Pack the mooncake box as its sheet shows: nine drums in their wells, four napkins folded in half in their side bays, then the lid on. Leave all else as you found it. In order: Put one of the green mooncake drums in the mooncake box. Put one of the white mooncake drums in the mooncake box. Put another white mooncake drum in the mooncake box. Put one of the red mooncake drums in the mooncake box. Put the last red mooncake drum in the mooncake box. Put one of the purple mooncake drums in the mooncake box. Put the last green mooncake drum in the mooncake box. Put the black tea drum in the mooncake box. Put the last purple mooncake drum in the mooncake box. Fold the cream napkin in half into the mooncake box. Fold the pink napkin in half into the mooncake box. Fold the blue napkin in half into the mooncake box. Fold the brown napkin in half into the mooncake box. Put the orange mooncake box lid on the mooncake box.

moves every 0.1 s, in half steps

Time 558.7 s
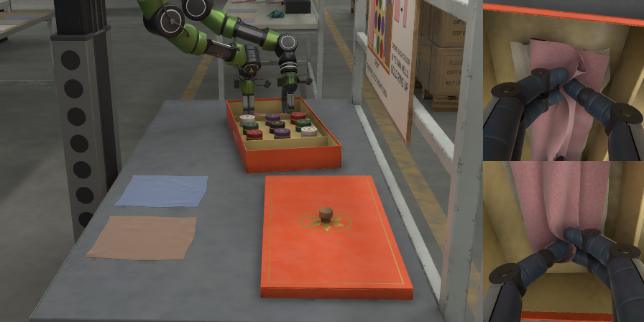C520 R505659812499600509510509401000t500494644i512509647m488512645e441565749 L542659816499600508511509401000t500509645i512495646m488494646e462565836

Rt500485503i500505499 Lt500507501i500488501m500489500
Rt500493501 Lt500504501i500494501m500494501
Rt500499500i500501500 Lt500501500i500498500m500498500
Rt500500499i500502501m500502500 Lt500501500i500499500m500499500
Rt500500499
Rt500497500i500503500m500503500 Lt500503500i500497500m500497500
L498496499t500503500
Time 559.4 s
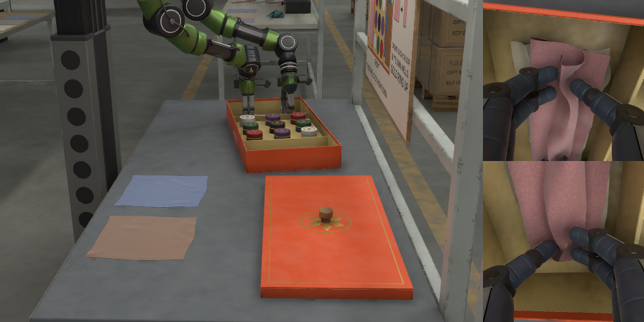C520 R505659812499600509510509401013t500484645i512514647m488515647e441565749 L542659816499600509511509401013t500515646i512486647m488486646e462565836

R498496499t500496501i500504500m500504500 L498494499t500504500i500496500m500496500
R497492500 L497490500
R497488500497500500500t500496500i500504500m500504500 L497486500497500500500t500504500i500496500m500496500
R496482502496500499500i500503500m500503500 L498482503496500499500
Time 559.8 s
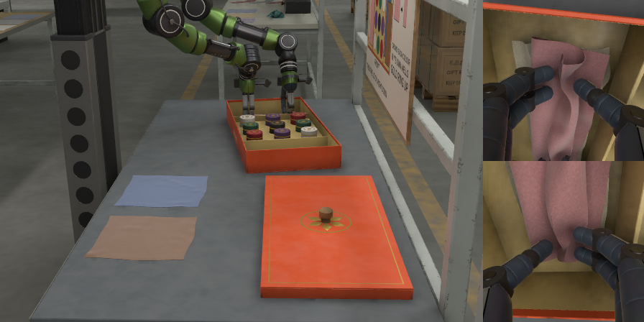C520 R505658812499600509510509401021t500480646i512518647m488518647e441566749 L542658816499600508511508401020t500519646i512482647m488482646e462565836

R498478503496500499500t500497500i500504500m500503500 L498478503496500499500t500504500i500496500m500496500
R498476503494500498500 L496476505494500498500t500502500
R499474504493500500500 L498474503493500500500
R499472504m500501500 L496474505
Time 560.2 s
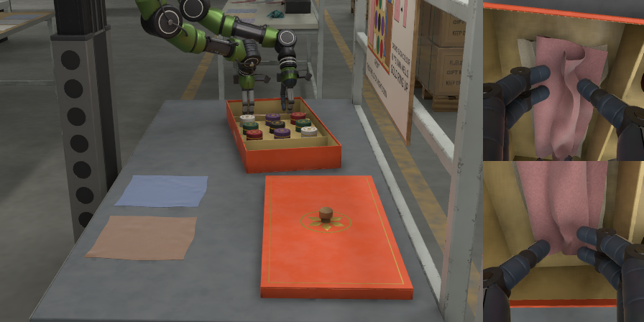C520 R504655813500600505510505401026t500478646i512522647m488521647e439566749 L542655817500600505511505401027t500522646i512478647m488478646e460566837

R498472506494500501500i500499500 L496472505494500501500i500501500m500501500
R496472505496500499500i500499500 L498472506496500499500i500501500m500501500
R496474505494500498500 L496474505494500498500
R498478503 L498478503496500499500
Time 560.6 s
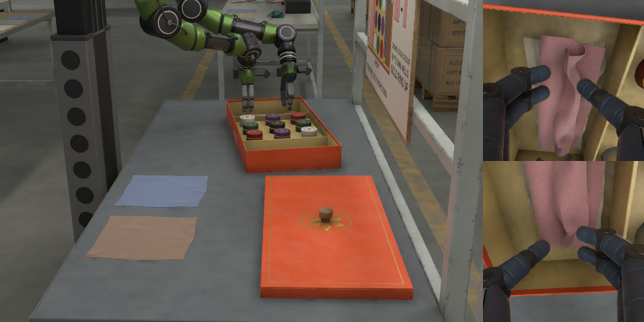C520 R504650814500600502510502401026t500478646i512521647m488521647e438566749 L542651818500600502511502401027t500522646i512479647m488479646e458567838

R498484503496500499500 L496484502
R497490500 L499490502497500500500
hold
hold
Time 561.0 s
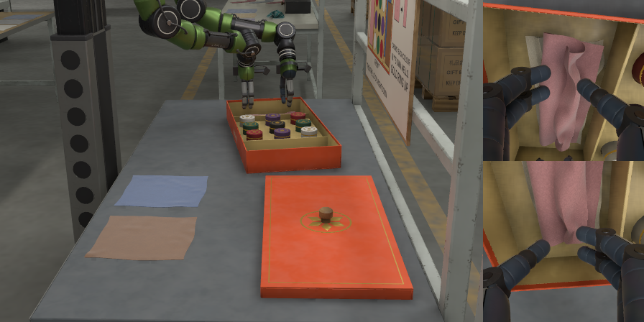C520 R504649814500600500510500401026t500478646i512521647m488521647e438566749 L542649818500600500511500401027t500522646i512479647m488479646e457567839

R498498499
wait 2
R498500499t500499500i500501500 L498500496t500501500i500499500m500499500
R498504496t500497500i500503500m500503500 L498502496t500503500i500497500m500497500
R498508496 L498506493
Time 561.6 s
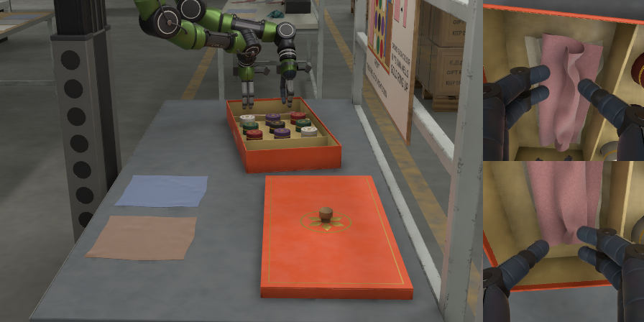C520 R504649814500600500510500401029t500476646i512522647m488523647e438566750 L542649818500600500511500401029t500524646i512478647m488478646e457567839

R499510494t500497500i500504500m500504500 L499508492t500503500i500496500m500496500
R499512494t500497500i500504500m500504500 L497510490t500503500i500496500m500496500
R499512494t500497500 L497512490t500504500i500496500m500496500
R498514493t500496500i500504500m500503500 L499512492t500504500i500496500m500496500
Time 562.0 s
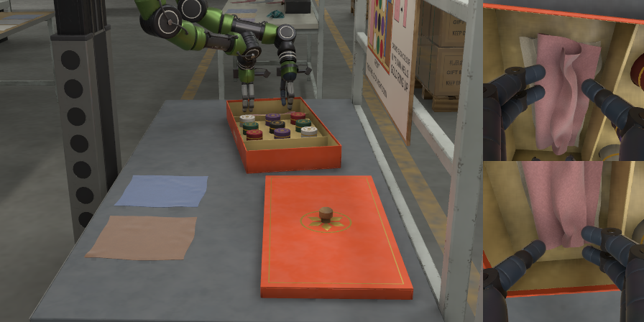C520 R504651813500600500511500401037t500473646i512526647m488527647e439566750 L542651817500600500511500401038t500528646i512473647m488473646e458567838

R499514494500500500500 L499514492
R499516494 L498518493
R498520496 L498520496
R497524498 L497522498
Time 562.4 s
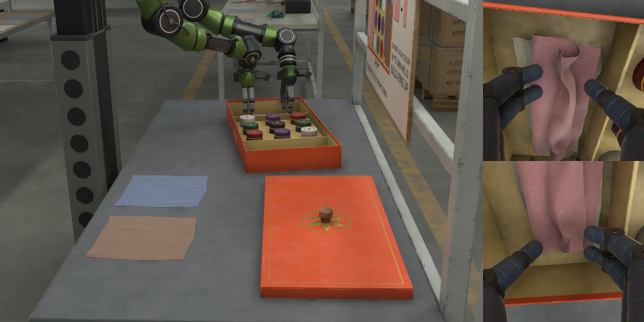C520 R505654813500600500511500401041t500470646i512529647m488528647e440566750 L542654816500600500511500401042t500530646i512471647m488471646e459566838

R497526498 L498524499501500498500
R498526499 L498526499
R497524498t500501500i500499500 L498524499t500499500i500501500
R498520499 L498520499m500501500
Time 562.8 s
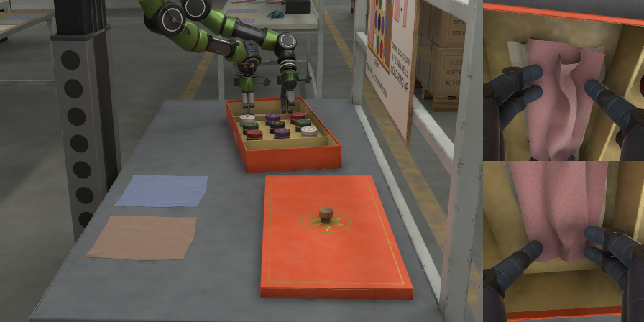C520 R505658813500600500511500401041t500470646i512529647m488528647e442565751 L542658816500600500511500401042t500530646i512471647m488471646e461565838

R498516499 L497516498
R498510499 L497510498
hold
hold
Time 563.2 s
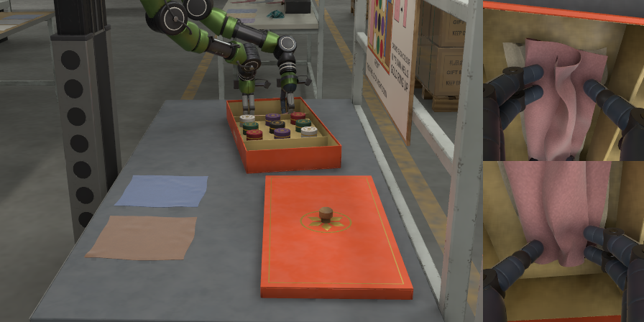C520 R505660813500600500511500401040t500471646i512528647m488528647e443564752 L542660816500600500511500401040t500529646i512472647m488472646e463565838

Rt500501500i500499500m500499500 Lt500497500i500503500m500503500
Rt500505499i500496499m500496499 Lt500495498i500504499
R497498498t500503500i500497500m500497500 Lt500498500i500503500
Rt500506499i500495499m500495499 Lt500494498i500504499m500504499
Rt500503500i500497500m500497500 Lt500498501i500503500m500503500
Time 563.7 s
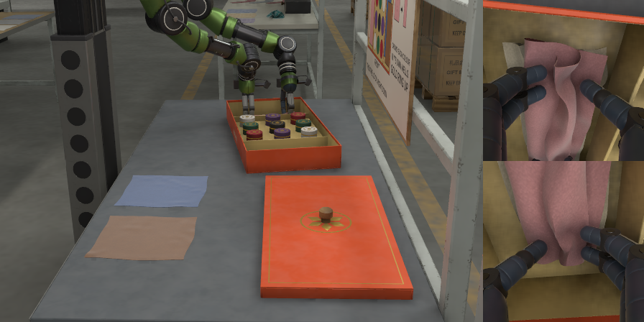C520 R505660813500600500511500401031t500476645i512524646m488524646e443564752 L542660816500600500511500401031t500524645i512476646m488476646e463565838

Rt500507498i500495499m500494499 L498498496t500496499i500503499m500503499
R498498496t500514495i500489497m500489497 Lt500491497i500508498m500508498
Rt500516494i500487496m500487496 Lt500498500i500501500m500501500
Rt500509497i500492498m500492498 Lt500494499i500504500m500504500
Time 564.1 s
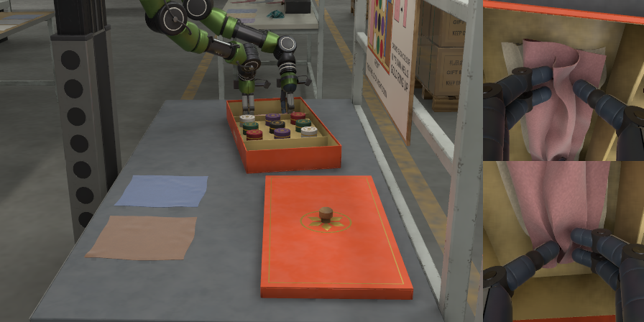C520 R505660812500600500511500401007t500489641i512513643m488513644e443564752 L542660815500600500511500401021t500519644i512481645m488480645e463565838

R498500499t500501501i500498500m500498500 Lt500506503i500497502m500497502
Lt500502501i500499501m500499501
R498498499t500494503i500504502m500504502 Lt500498500i500503500m500503500
Rt500492503i500506502m500506502 L500498497t500500501i500501500m500501500
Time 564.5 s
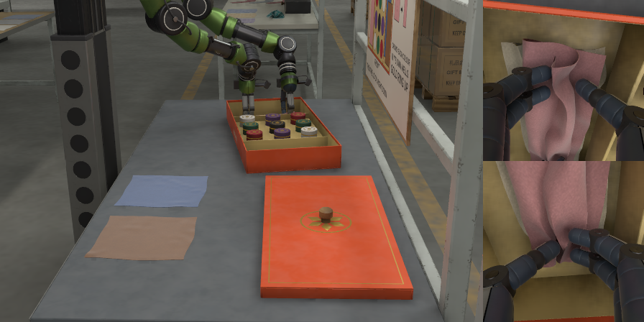C520 R505660812500600500511500401010t500487643i512514645m488514645e443564752 L542660815500600500511500401022t500519645i512481646m488480646e463565838

Rt500494503i500505502m500505502 Lt500498500i500503500m500503500
R498498496t500500501i500500501m500500501 L498498496t500497499i500503499m500503499
Rt500506498i500496499m500495499 Lt500499500i500501500m500502500
Rt500511496i500492498m500491498 Lt500495499i500503499m500503499
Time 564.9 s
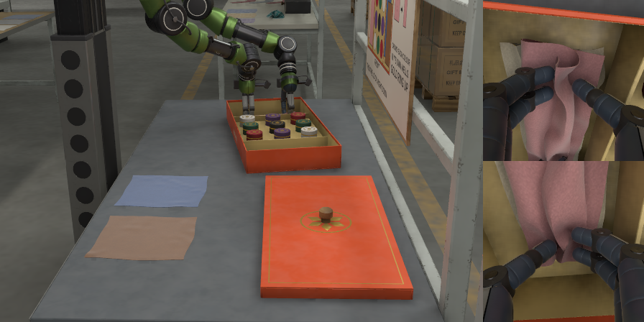C520 R505660812500600500511500401012t500486644i512515645m488515646e443564752 L542660815500600500511500401018t500518645i512483646m488483646e463565837

Rt500508497m500493498 Lt500502501i500499501m500499501
Rt500510496i500491497m500492497 Lt500495498i500504499m500504499
Ri500493498m500493498 Lt500499501i500502501m500501501
R497500498t500504499i500496499m500496499 Lt500495499i500504499m500504499
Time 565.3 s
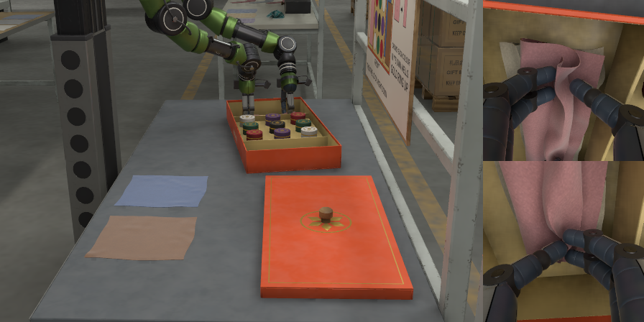C520 R505660812500600500511500401000t500495640i512508643m488508643e443564752 L542660815500600500511500401013t500515644i512485646m488485646e463565837

Rt500500502i500500501m500499501 Lt500489496i500509497m500509497
Rt500498502i500502501m500501501 Lt500499500i500502500m500502500
R498498499t500497502i500502501m500502501 Lt500504502i500498501m500498501
Rt500499501i500499501m500499501 L498498496t500504502i500497501m500497501
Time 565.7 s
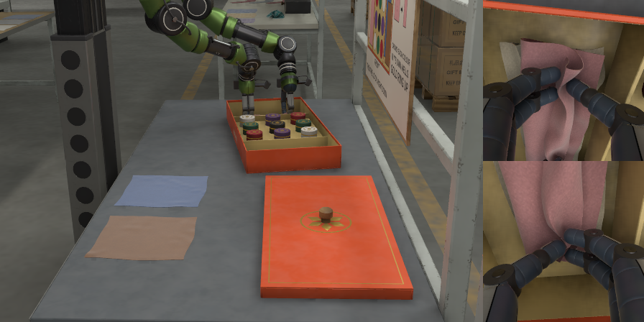C520 R505660812500600500511500401000t500493643i512509644m488508645e443564752 L542660815500600500511500401008t500513645i512488646m488487646e463565837

R500498497i500499501m500500501 Lt500494498i500504499m500504499
Rm500499500 Lt500485493i500511496m500511496
Lt500501501i500500501m500501501
Rt500499501i500501500 Lt500501501i500500501m500500501
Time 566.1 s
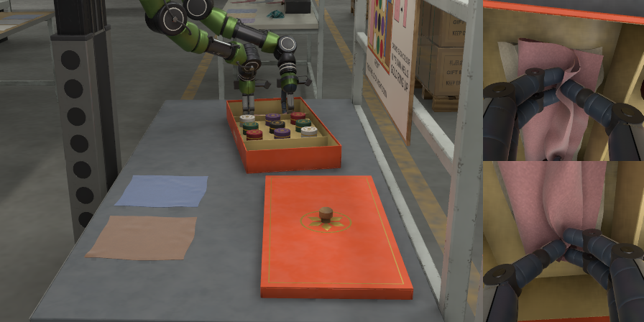C520 R505660812500600500511500401000t500493643i512508645m488508645e443564752 L542660815500600500511500401000t500507643i512492645m488492645e463565837

Rt500498502m500501501 Lt500498500i500503500m500502500
Rt500501500i500499500m500499500 Lt500489495i500509496m500509496
R497498498t500506497i500495498m500496498 Lt500487494i500510496m500510496
Rt500514493i500489496m500489496 L498498496t500484491i500513494m500513494
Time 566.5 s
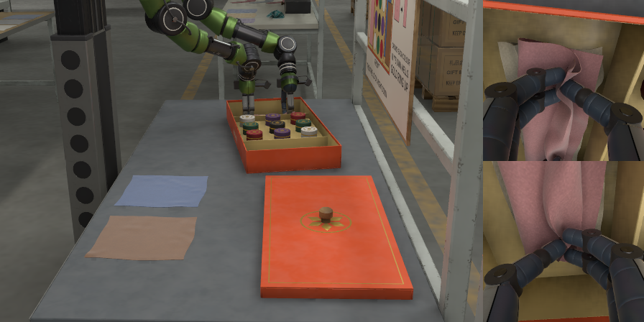C520 R505660812500600500511500401000t500494643i512507645m488507645e443564752 L542660815500600500511500401000t500505642i512493645m488493645e463564837

Rt500519489i500485493m500485493 Lt500483490i500514493m500514493
Ri500486493m500485493
Li500514493
Rt500518490i500487494m500485493
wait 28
R498496499 L497496500
